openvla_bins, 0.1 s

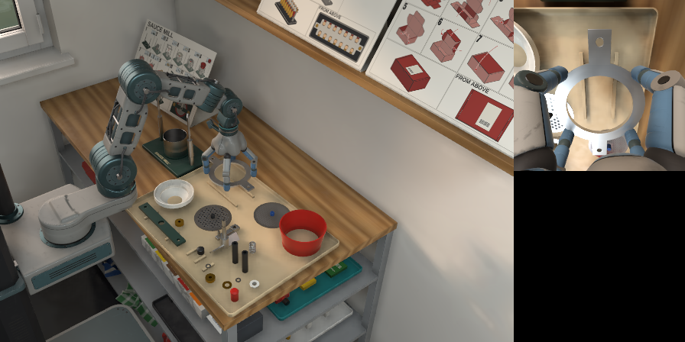R -88 0 1873, -1 77 63, 100 6 -6, 132, tips 0 -74 157, 75 0 158, 0 76 158, -76 0 158. Base. Camera 1263, 1 -78 -63

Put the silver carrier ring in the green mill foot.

128 114 117 128 128 128 185 128 128 128 128 128 128 128 128 128 128 128 128 128 128 128
